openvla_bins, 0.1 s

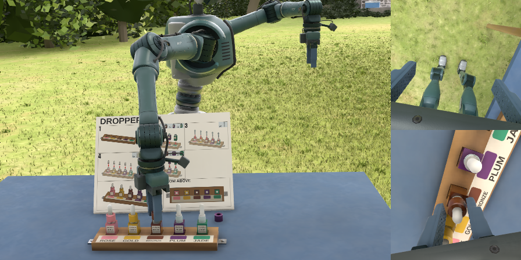R -105 218 1311, 4 97 25, 44 21 -88, 31. L 454 -265 1971, 4 97 25, -8 26 -96, 110. Base. Camera 612, -4 -97 -25

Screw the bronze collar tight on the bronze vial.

128 128 128 127 86 118 71 128 128 128 128 128 128 255 128 128 128
